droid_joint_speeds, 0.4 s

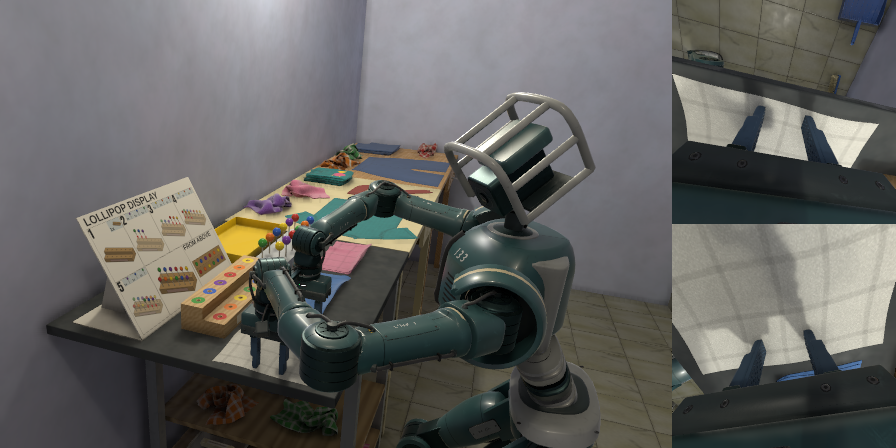R joints 100 9 -102 84 -79 81 -17, 463 16 13, 0 0 -100, 100 -1 0, 50. L joints 91 48 -91 101 91 -89 -36, 467 214 14, 0 0 -100, 100 0 0, 49. Torso joints 244. Base. Camera 90 1090 659, 26 -91 -33, -95 -30 7

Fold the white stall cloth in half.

[0.00, 0.01, 0.01, 0.00, 0.01, 0.00, -0.01, 0.61, 0.00, 0.00, 0.00, 0.00, 0.00, 0.00, 0.00, 0.60, 0.000, 0.000, 0.000, 0.000]
